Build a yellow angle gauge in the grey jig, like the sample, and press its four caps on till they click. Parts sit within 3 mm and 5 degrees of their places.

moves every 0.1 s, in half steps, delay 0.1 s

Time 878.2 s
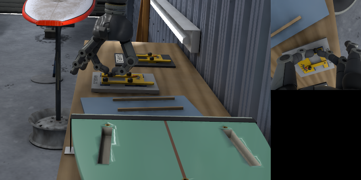C517 R484585572495600501406495532008t500482658i530600673m500514660r470601673e452436522

R481504586
R486508570
R489514550
R494514528
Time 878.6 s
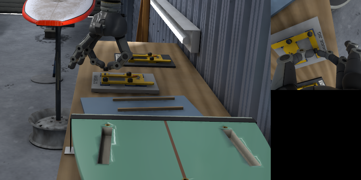C517 R480586590495600501406495532008t500482658i530600673m500514660r470601673e449443532

hold
hold
R501500498
R500500500500500500500
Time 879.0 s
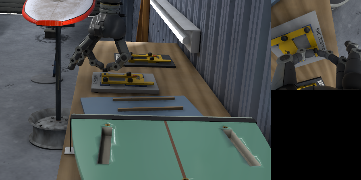C517 R480587592495600501406495532008t500482658i530600673m500514660r470601673e448446534

hold
hold
R501500498
R503502499
hold
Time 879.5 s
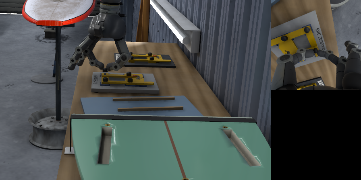C517 R480588592495600501406495532008t500482658i530600673m500514660r470601673e448446534

R500502500
R500506500
R500510500
R500512500
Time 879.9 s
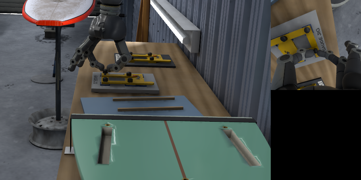C517 R480589592495600501406495532008t500482658i530600673m500514660r470601673e449446535

R500512500
hold
hold
R498502499t500501500m500497499
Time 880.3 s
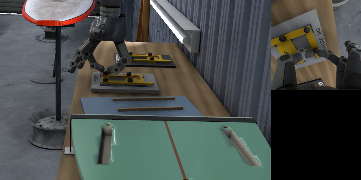C517 R480590592495600501406495532008t500483657i530600673m500514660r470601673e449448535

R498500499t500500501m500499500
R498498499t500498500m500502500
R499496497t500497500m500503500
R501492498
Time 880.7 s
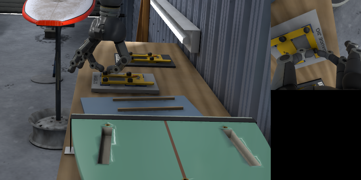C517 R480590592495600501406495532010t500482658i530600673m500515660r470601673e449447535

R500486500t500505500i500524483m500495500r500524483
R500488500m500495500
R500494500m500495500
Rt500504500m500495500r500506495
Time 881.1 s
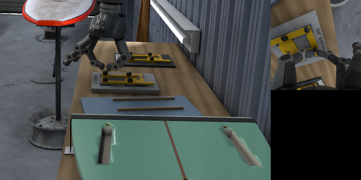C517 R480587592495600501406495532004t500484658i530620660m500512660r470621660e448446534

Rt500504500m500495500
R500502500t500504500
R500504500t500504500i500501500
R500512500t500501499i500500501m500497498r500498501
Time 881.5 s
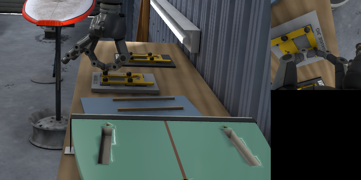C517 R480588592495600501406495532000t500488658i530624657m500508661r470625657e448446534

R500520500t500501499i500497503m500495498r500494505
R499530497t500501499i500493506r500493506
R499538497t500502499i500493506m500494498r500494505
R499538497i500492506r500492506
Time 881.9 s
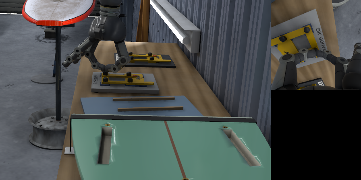C517 R480590592496600502406495532000t500489655i530621660m500508658r470619662e449447535

Ri500492506r500492506
Rt500502502i500492506r500492505
Ri500492505r500492505
R499528497i500493504r500493504
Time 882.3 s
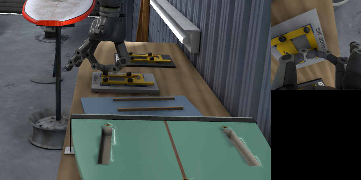C517 R480590592496600502406495532000t500489654i530611667m500508656r470609669e449448535

R499510497t500499503i500500499m500498502r500501500
R499486497t500494503i500512492m500505503r500512492
R499466497t500491503i500517488m500510503r500516489e488472492
R498446499t500495502i500514490m500507502r500514489
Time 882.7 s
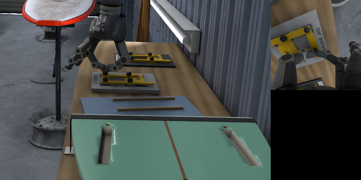C517 R480588592495600501406495532001t500486657i530615665m500510659r470613666e449447534

R499432502t500489501m500512501r500509493
R502426505t500483500m500517500
R505420509t500479506m500523509
R505420513t500482509i500502498
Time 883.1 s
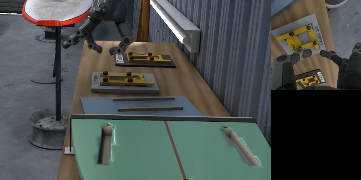C517 R480573593495600502406495532031t500473658i530623659m500526661r470624658e445438531

R505434513t500489507
R502456510
R501478507i500503497m500501500
hold
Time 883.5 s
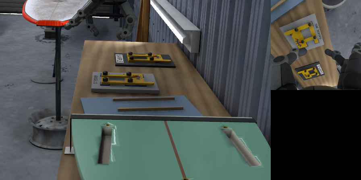C517 R481560596495600501406495532058t500459666i530622659m500540669r470625657e443431528

hold
Rt500499500
hold
hold
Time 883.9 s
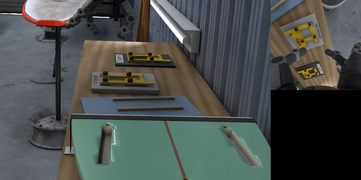C517 R481559596495600501406495532059t500458667i530622659m500540669r470625657e442431528

hold
hold
hold
hold
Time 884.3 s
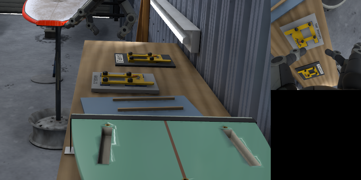C517 R481560596495600501406495532060t500457667i530622659m500540669r470625657e442431528

hold
hold
hold
hold
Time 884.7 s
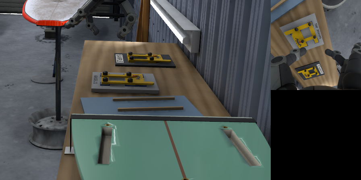C517 R481560596495600501406495532060t500457667i530622659m500540669r470625657e442431528

done
